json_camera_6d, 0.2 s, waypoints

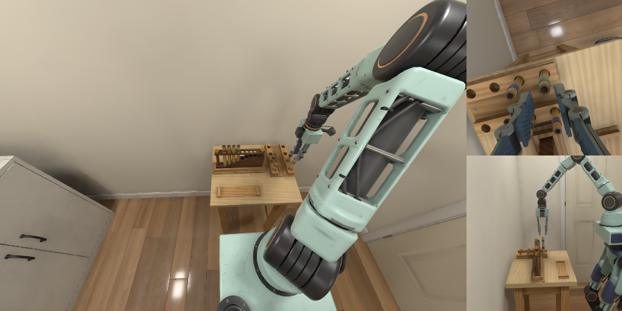R 318 -8 769, 0 62 79, 4 79 -62, 31. Base. Camera 761, 0 -62 -78
{"arm": {"position": [0.318, -0.008, 0.769], "rotation": [0.999, -0.030, 0.022, 0.037, 0.786, -0.617], "gripper": 0.031}, "base": [0.000, 0.000, 0.000]}

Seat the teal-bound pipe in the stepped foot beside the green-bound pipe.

{"arm": {"position": [0.320, -0.007, 0.769], "rotation": [0.999, -0.033, 0.017, 0.037, 0.787, -0.616], "gripper": 0.031}, "base": [0.000, 0.000, 0.000]}
